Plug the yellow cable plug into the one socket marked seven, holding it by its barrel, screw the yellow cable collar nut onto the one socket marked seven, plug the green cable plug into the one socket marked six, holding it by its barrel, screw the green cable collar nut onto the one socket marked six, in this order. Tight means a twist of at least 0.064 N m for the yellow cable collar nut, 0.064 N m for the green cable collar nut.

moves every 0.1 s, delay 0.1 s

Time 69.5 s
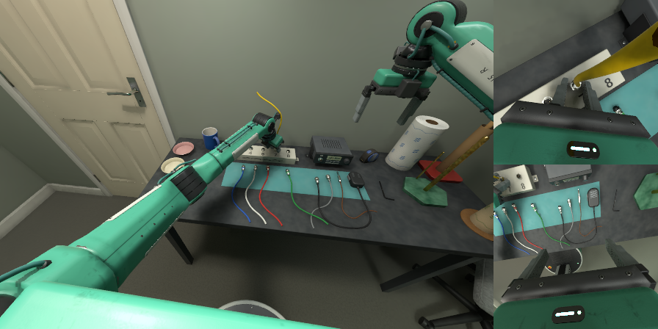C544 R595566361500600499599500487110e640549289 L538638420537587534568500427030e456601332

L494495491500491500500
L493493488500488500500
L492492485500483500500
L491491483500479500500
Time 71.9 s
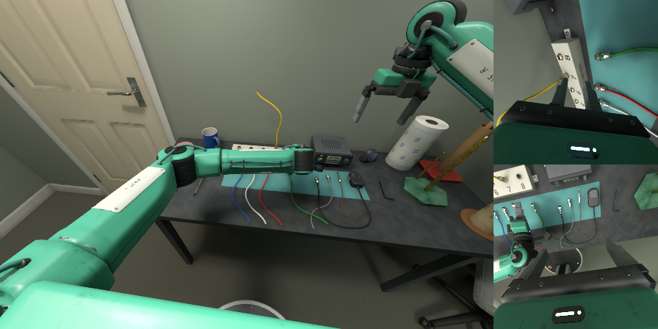C544 R595566361500600499599500487110e640549289 L545630392497563578438560449030e455582339

L506507491505522533500e517482501
L506508490505521533500
L506507491504518530500
L505506493503515525500
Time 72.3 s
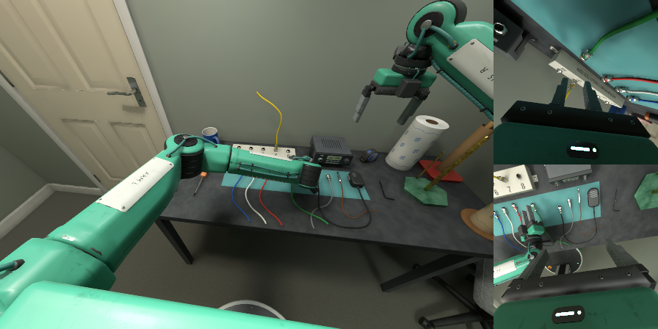C544 R595566361500600499599500487110e640549290 L547633389495555583407529475030e461576339

L503504495502511518500
L501503496502507512500
L500501498501503505500
hold
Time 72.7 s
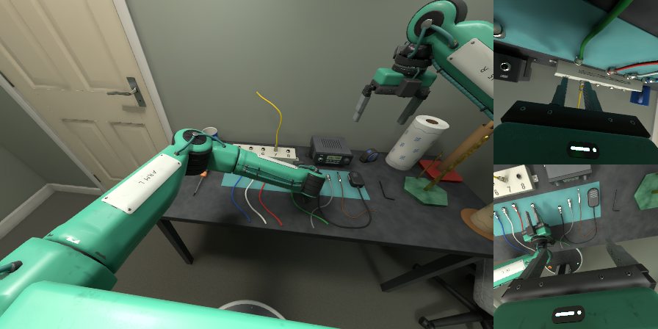C544 R595565361500600499599500487110e640549290 L549635386494550586400500493030e466573338

hold
L499498499500500500500
hold
L499499499
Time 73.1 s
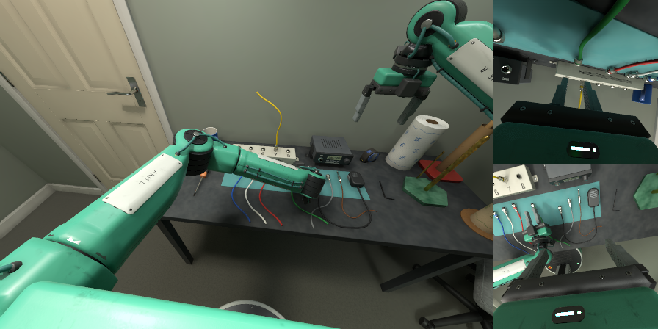C544 R595565361500600499599500487110e640549290 L549635386494550586400500494030e466573338

L499502500
L499506501500499500500
L499510503
L500513503
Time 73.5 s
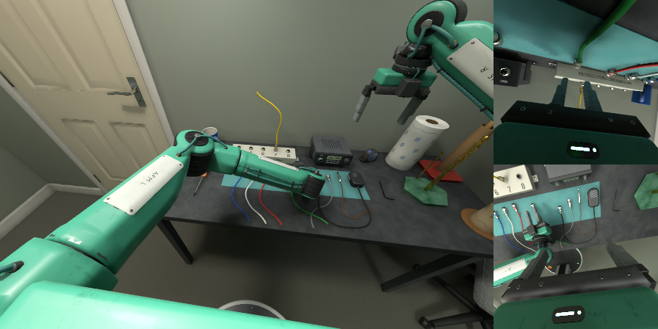C544 R595565361500600499599500487110e640549290 L549637387494550586400500493030e466574338

L499516502500499499500
L499516501
L499513501
L499510500
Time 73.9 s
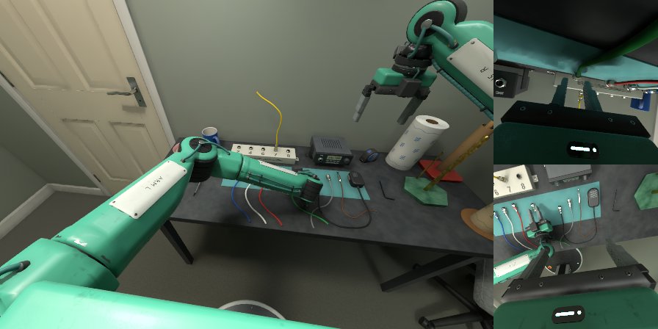C544 R595565361500600499599500487110e640549290 L549644388493550586400500492030e468579336

L499506499
L499503499500500500500
hold
hold
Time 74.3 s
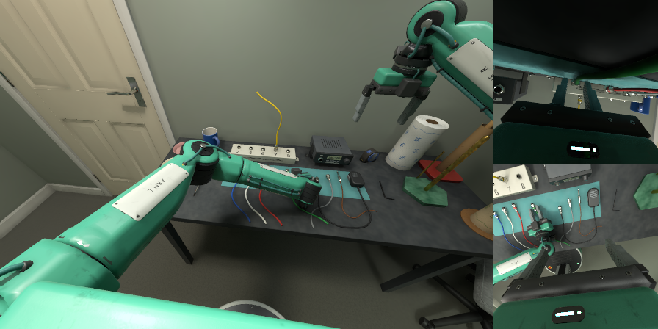C544 R595565361500600499599500487110e640549290 L549647388493550586400500492030e468581336

hold
hold
hold
L500498499
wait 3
L499499499500500500470
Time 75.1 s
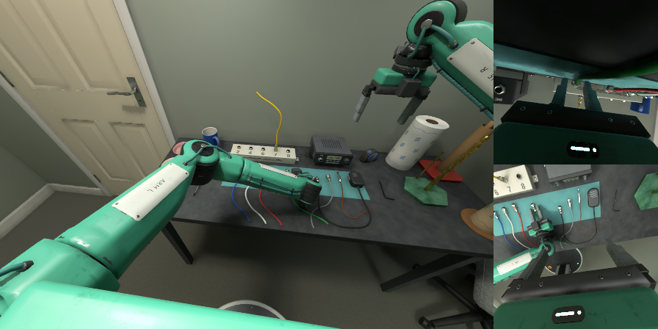C544 R595565361500600499599500487110e640549290 L550647388493550586400500492030e469581336

hold
hold
hold
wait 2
L499496499498500500500
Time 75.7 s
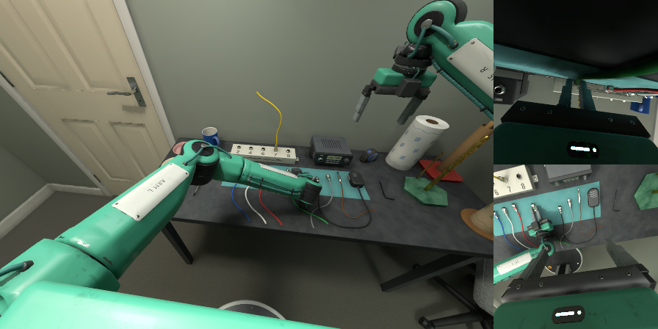C544 R595565361500600499599500487110e640549290 L550647388493550586400500492014e469581336

L500493499494500499500
L499488498490500499500e495488504
L498485497487500499500
L499483497485500499500
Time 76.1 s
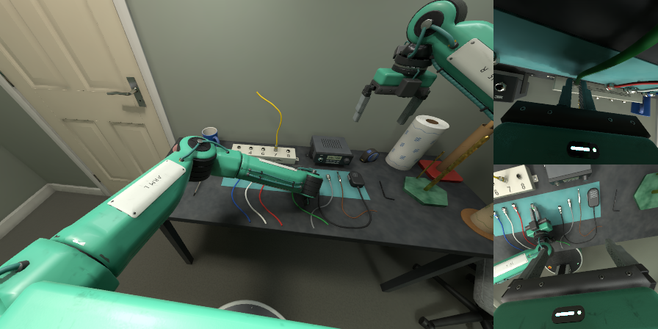C544 R595565361500600499599500487110e640549290 L550642388493561579400500492014e466576337

L500484497485500498500
L500486497489500499500
L499490498493500499500
L499494498496500499500
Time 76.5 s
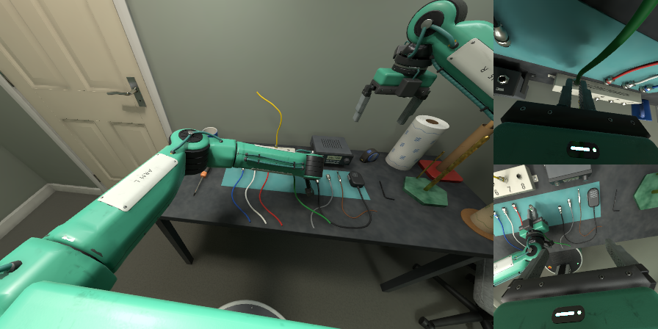C544 R595565361500600499599500487110e640549290 L550637387494574567400500492014e464573339

hold
L499499499
hold
hold
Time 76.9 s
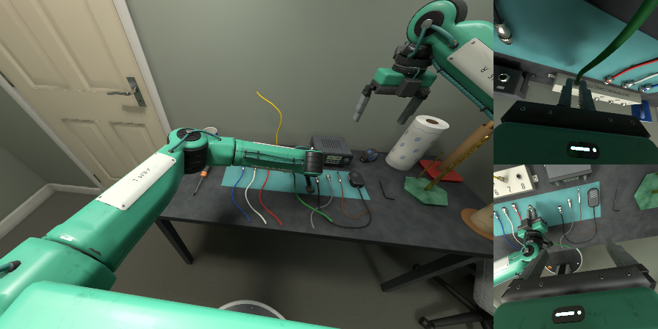C544 R595565361500600499599500487110e640549290 L550637387495575566400500492014e463573339

hold
hold
hold
R496500499499504501460e500494499 L495495496498499498500
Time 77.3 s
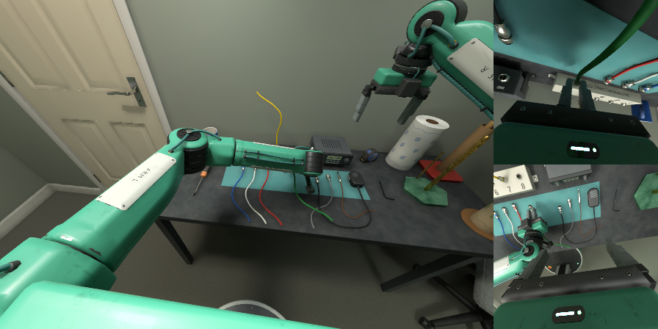C544 R595565361500600499599500487110e640549290 L550637387495575566400500492014e463573339

R493501498498510503460e501489497 L490490491494497496500
R488502497496518506460e501485496 L482482485489493492500
R483505496493525509460e500482496 L476476479485490489500
R479507497490532511460e499483497 L470469474480487487500
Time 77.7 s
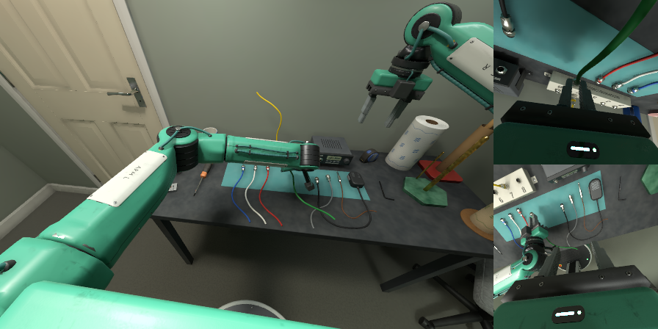C544 R592567360493600495595505469049e641545288 L545632382497582557402507484014e457572340

R477507497488535512500e499492499 L466466470476484486500
R476508496486537512500 L463464467474482487500
R475508496484538511500 L462464464472481488500
R475508496481537509500 L461465463471480490500
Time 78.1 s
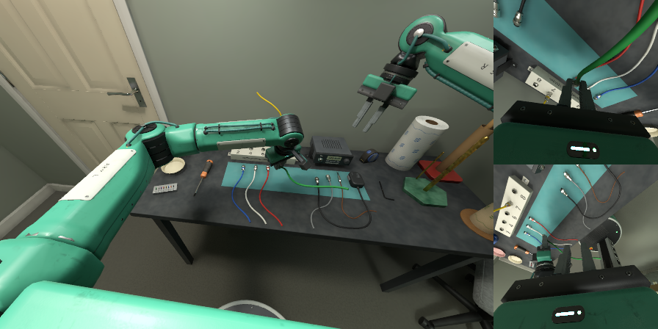C544 R581571359469594485560507420020e641543287 L529617368506597522413516454014e434571342

R475507496479535509500 L460467463469479492500
R476507497477534508500e497506505 L459469462468478495500
R476507497475533508500 L458470461468479497500e464507492
R476506496473532507500 L461473464470481499500e466501492
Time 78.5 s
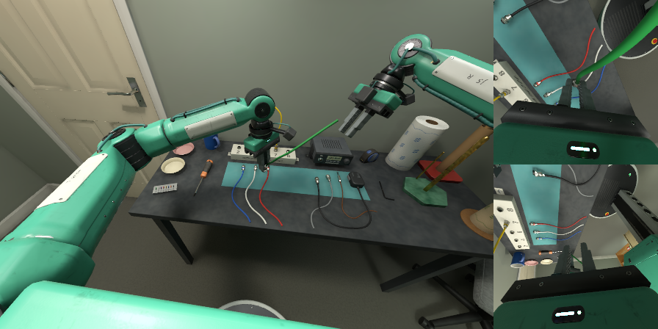C544 R573574358451584477519485403020e641545288 L515605354513598487430499429014e422573340

R476506496472530506500e497515506 L467477470473484500500e468493492
R477506497470529505500e497517507 L476483478480488501500e476494494
R477507497468527504500 L485489485487492501500e484498495
R477506496466525503500 L492495492493496501500
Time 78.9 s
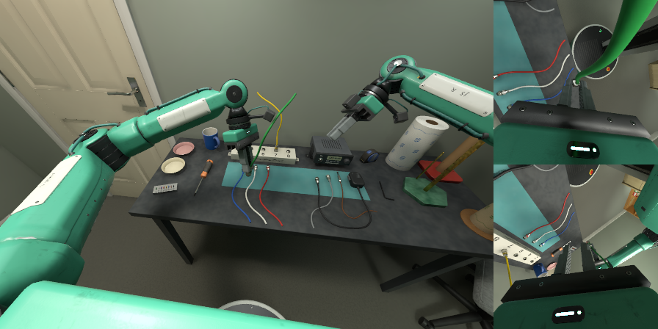C544 R562578357431565469478440423020e640551290 L502596343519588457447473420014e407572336

R477506497465523503500
R477506497465521503500 L499499499
R478505497464519502500
R478505496462517501500e493509508
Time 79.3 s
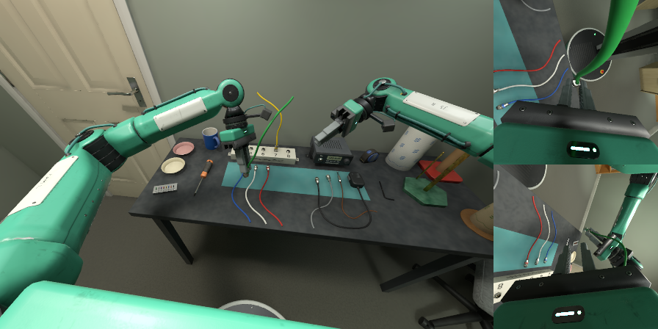C544 R552581356418544463464411473020e639556292 L501596342519587455448470420014e407572336

R478505497460515501500e493509508 Le500500500
R478506497460513501500e492511509
R479506498460510500500e491513509
R479505497459508500500e490513510
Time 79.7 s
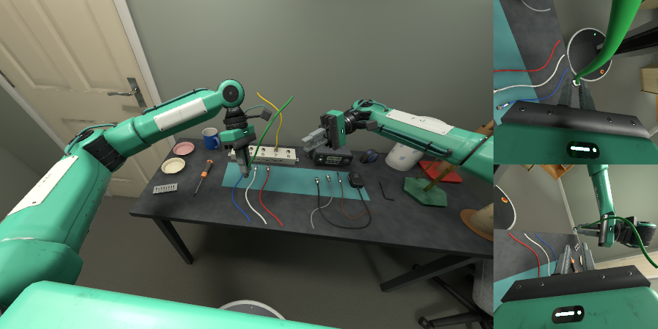C544 R543584355411521460465413534020e636560295 L502597342519587455448471420014e407572336

R479505497459506500500e489513511
R479505497458503500500e488514511
R480505498458501500500e486515513
R480504498459498500500e485516512
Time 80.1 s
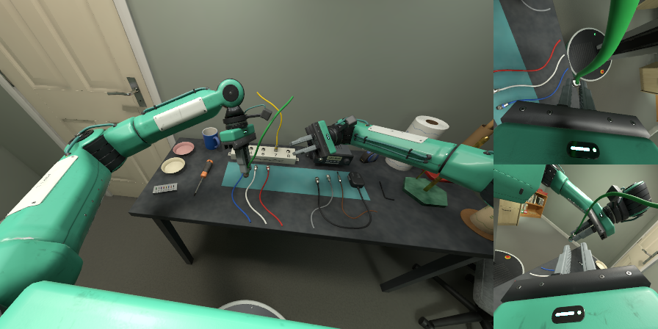C544 R535585355409495460467449580020e632564299 L502595342519588456448471420014e407571336

R480504498461496500500e485514511
R480503496466496500500e485512512
R480501495473496500500
R480497494483497501500
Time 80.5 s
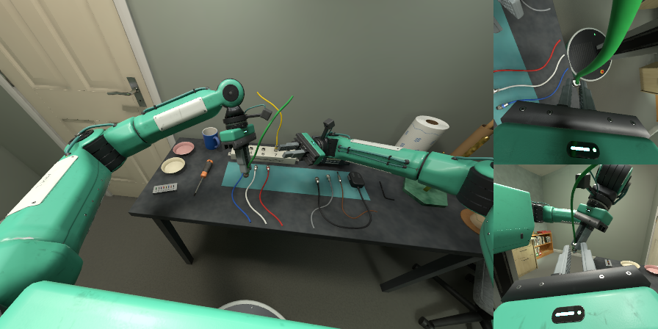C544 R527587354411475462462494592020e627569303 L502596342519587455448471420014e407572336

R480496492490499500500
R481495492496500500500
R484494492
R489495494
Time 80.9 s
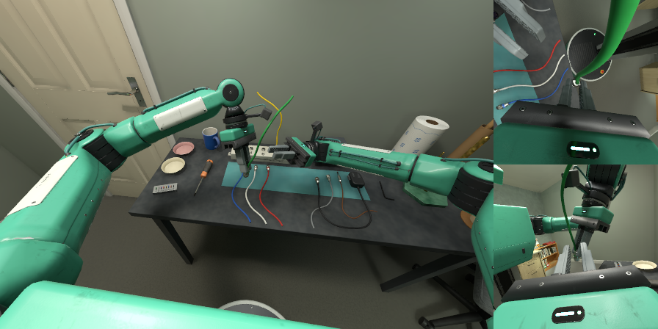C544 R519585351411471463461502592020e625570304 L502596342519587456448471420014e407572336

R493497496
hold
hold
R500499499
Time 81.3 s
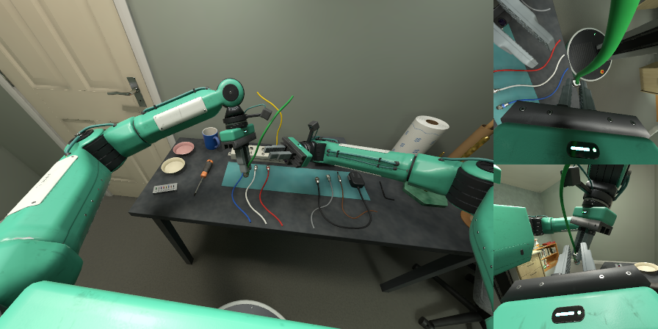C544 R517585350411472463461502592020e625570305 L502596342519587455448471420014e407572336

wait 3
R499498498
hold
hold
L500500499
hold
hold
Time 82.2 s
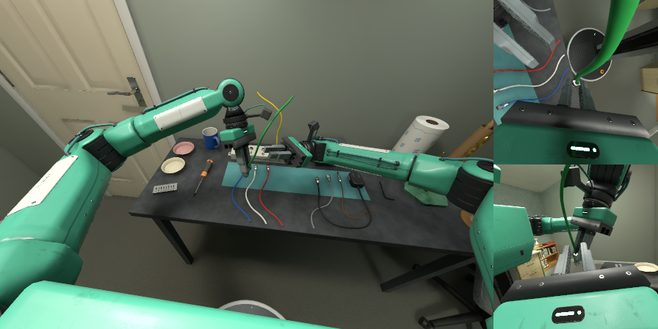C544 R517584350411472463461502592020e625570304 L502596342519587455448471420014e407572336

R498498497
R496497495501500500500
R492496493503500501500
R489495491504501501500
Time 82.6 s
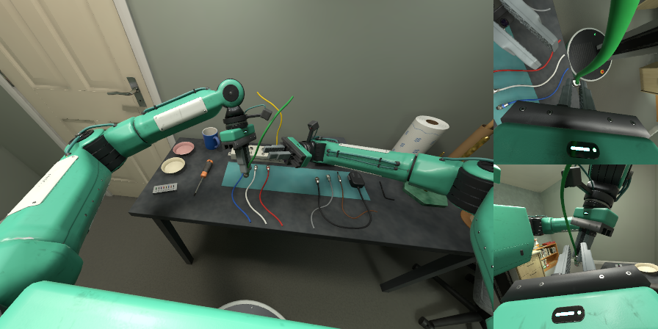C544 R516584349411472463461501592020e625570304 L502596342519587455448471420014e407572336

R486495489504501501500
R485494488504501501500
R485495490503501501500
R487495492
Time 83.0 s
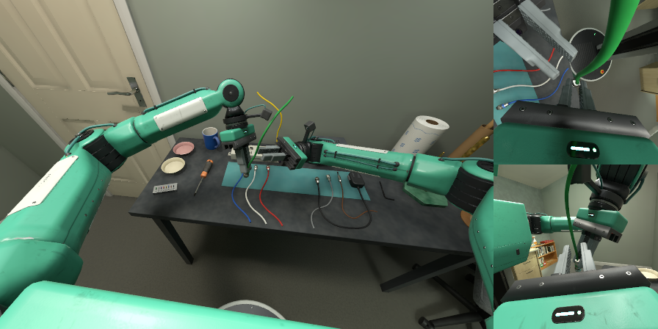C544 R510582345411472463463495593020e625570305 L502596342519587455448471420014e407572336

R489495493 L500499499
R491496494e495498504
R494497496e495498504
R496498498e496499503
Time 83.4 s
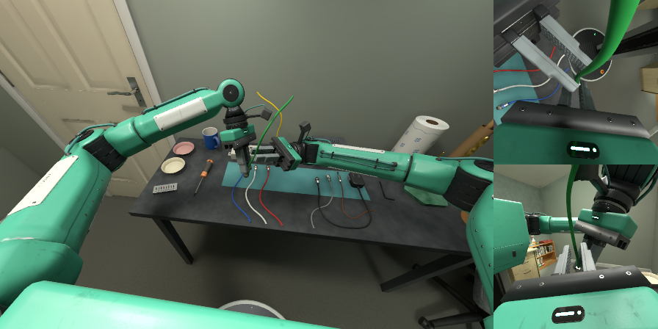C544 R506580343411472463463494593020e624570306 L502596342519587455448471420014e407572336

hold
hold
hold
R500499498501500500494
hold
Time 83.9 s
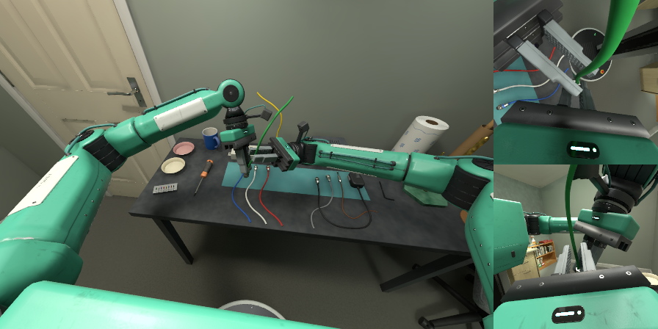C544 R505580343411472463463494593020e623569306 L502596342519587455448471420014e407572336

R500499499500500500495
hold
R500499499500500500497
hold
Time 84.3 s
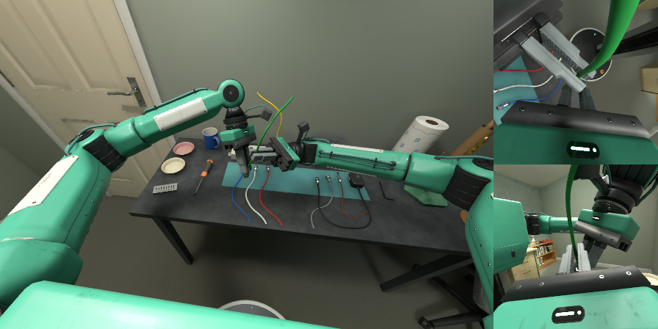C544 R505580343411472463463494593005e623569306 L502596342519587455448471420014e407572336

hold
hold
R500499499500500500497
hold
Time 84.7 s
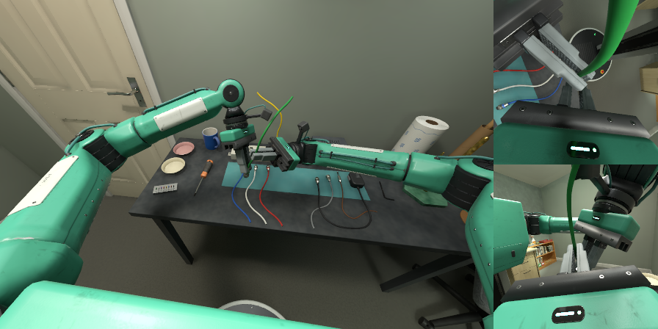C544 R505580343411472463463494593005e623569306 L502596342519587455448471420014e407572336

hold
R500500499500500500504 L500499499500500500520
hold
hold
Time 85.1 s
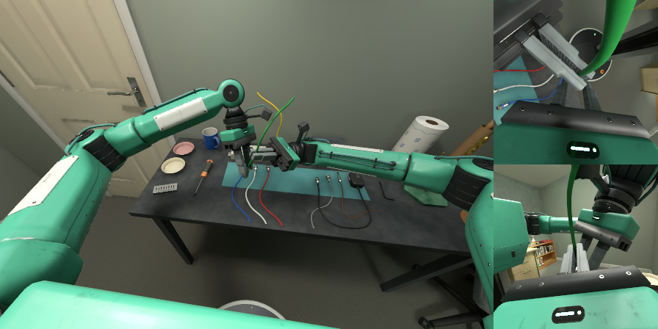C544 R505580343411472463463494593005e623570306 L502596342519587455448471420034e407572336

hold
hold
hold
hold
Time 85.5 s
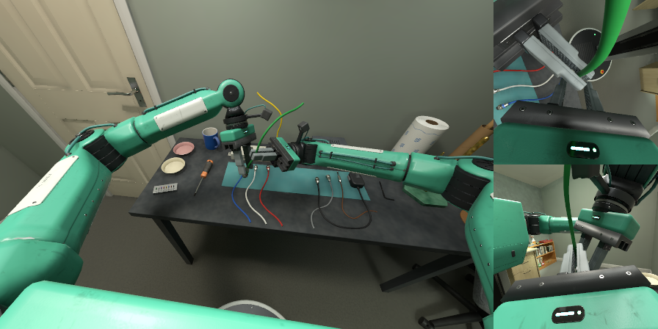C544 R505581343411472463463494593005e623570306 L502596342519587455448471420034e407572336

hold
L500499498501497501500
L500499498502493502500
L499499499503488504500
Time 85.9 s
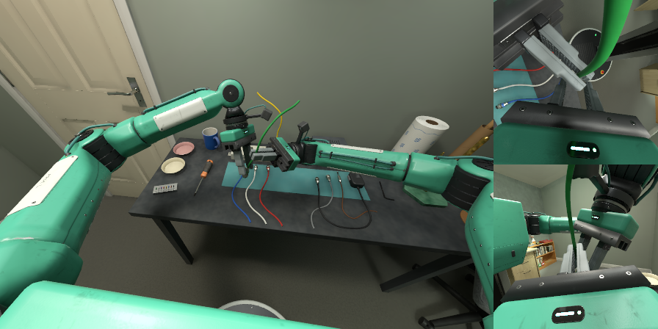C544 R505581343411472463463494593005e623570306 L502596342520588457451471418034e407572336

L499499499505484506500
L499499499506479508500
L499499498507474509500
L499499499507472509500
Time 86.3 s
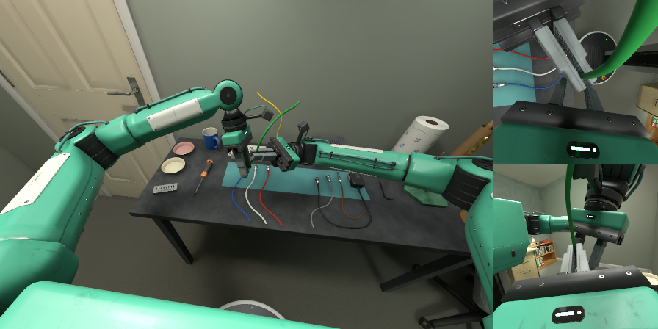C544 R505581343411472463463494593005e623570306 L502596342521593469477474406034e404569335

L499499499508472509500
L499499499508472509500
L499499498508472508500
L500499498509472507500
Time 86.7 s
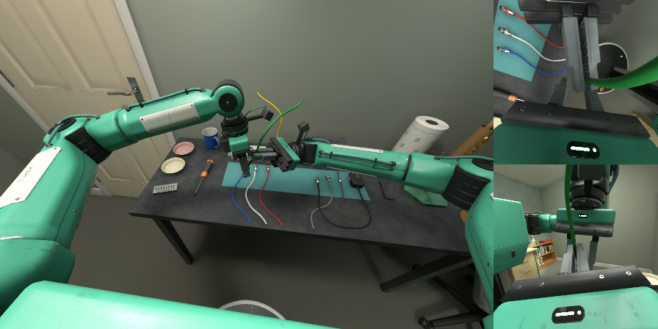C544 R505581343411472463463494593005e623570306 L501596342517598488520485403034e403563335

L500499498510472507500
L500499499510472507500e510483504
L500499499510473506500
L500499498509476505500
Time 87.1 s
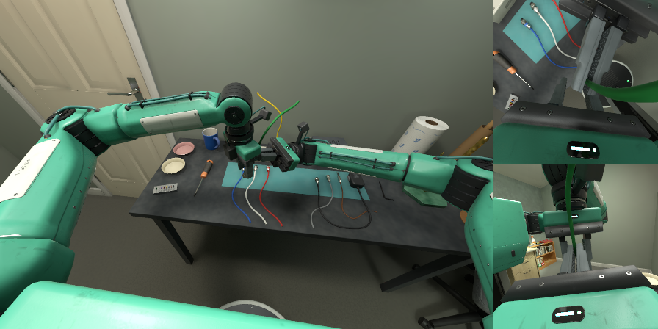C544 R505581343411472463463494593005e623570306 L501597342508599508558502419034e405558336

L500500498507481505500
L500499499505486504500
L500499499504491502500
L499499499502495501500
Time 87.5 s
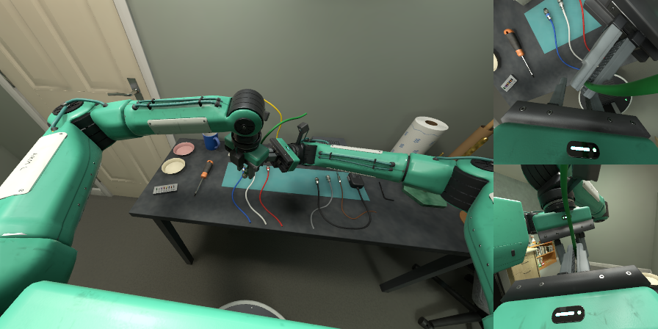C544 R505581343411472463463494593005e623570306 L501597342498598519577514438034e411553338

hold
L500499499
hold
hold
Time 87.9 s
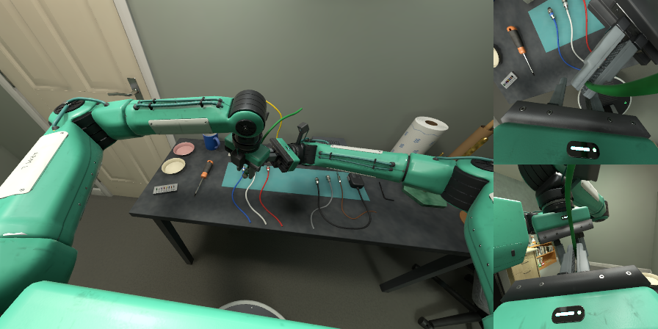C544 R505581343411472463463494593005e623570306 L501597342497598519578514439034e411553338

hold
L500499499500500500466
hold
hold
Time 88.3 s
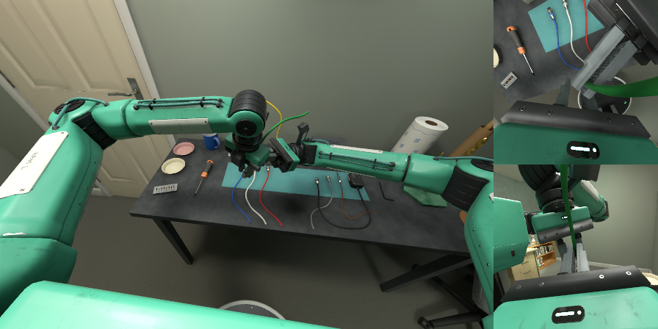C544 R505581343411472463463494593005e623570306 L501597342497598519578514439014e411553338

hold
hold
hold
R499499499500500500517
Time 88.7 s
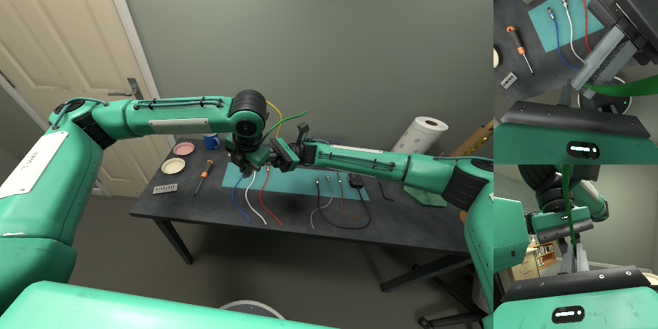C544 R505581343411472463463494593005e623570306 L501597342497598519578514439014e411553338

hold
hold
hold
hold
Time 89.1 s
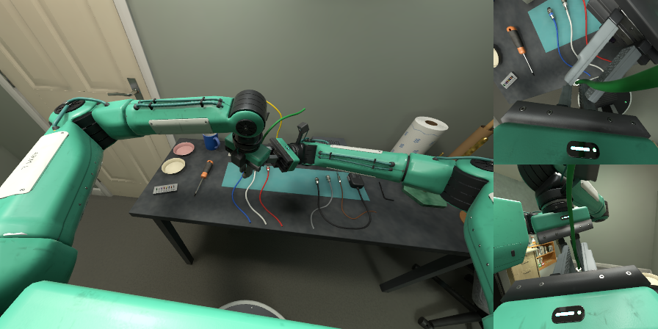C544 R505581343411472463463494593022e623570306 L501597342497598519578514439014e411553338

hold
R505500500 L498499498
R512502503 L497498498
R522505506500501500500 L495498497
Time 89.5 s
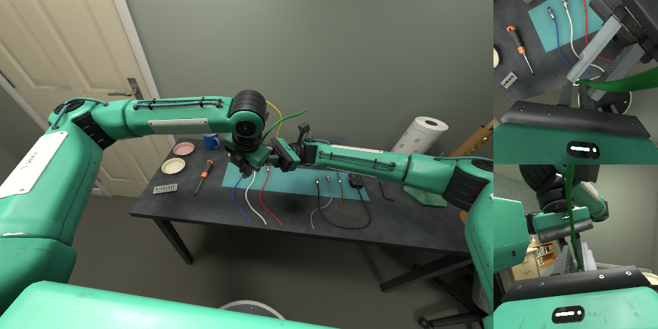C544 R508582344411472463463494593022e624570305 L501597342497598519578514439014e411553338

R531507507500503500500 L494498498500501500500
R542507505500505500500 L495499505500502499500
R550506503501507500500 L499500514501503497500
R554504498501509500500e534498467 L504503526501504495500
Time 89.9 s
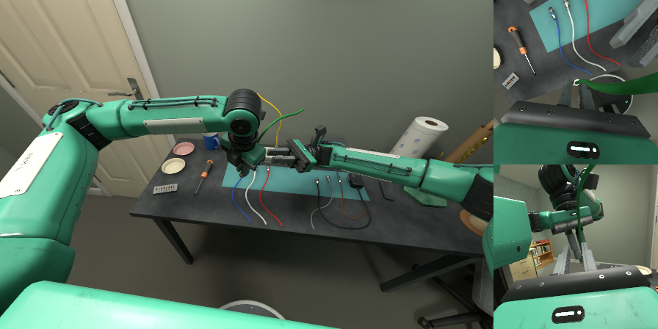C544 R522585346410472468468494595022e630571300 L499596343499598519577513437014e408553337

R556502494500511500500e536495461 L509507536502506494500e496509498
R555501491500512501500 L514511545502507493500e502512501
R554500491500512501500 L517512551503507492500e506513502
R547501491500511500500 L517516553504508492500
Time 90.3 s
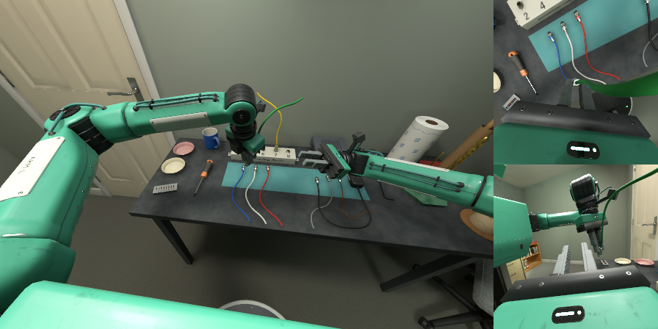C544 R548586343405472485487494599022e648568279 L504601363511597521571507430014e408558337

R538500492500509500500 L517518552504508492500
R526499495500506500500 L516519551504508492500
R517499496500504500500 L516521552504508492500
R508499498 L516523551504507492500e518518504
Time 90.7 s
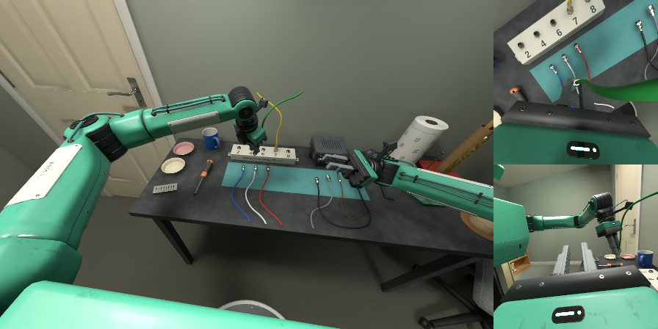C544 R561586341404472495497494600022e655568267 L512609385523594523563503422014e412566339

L516524549504507492500e521519504
L516525547505507492500e522520503
L515525545505506493500e526520503
L512523540504505494500e526518502
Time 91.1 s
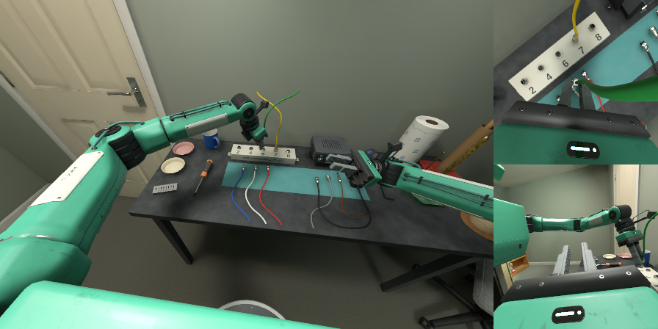C544 R561585341404472496497494600022e655567266 L519620405535590525555501417014e421573340

L510520533503504495500e526515502
L506515526
L504512519501501498500
L502508514
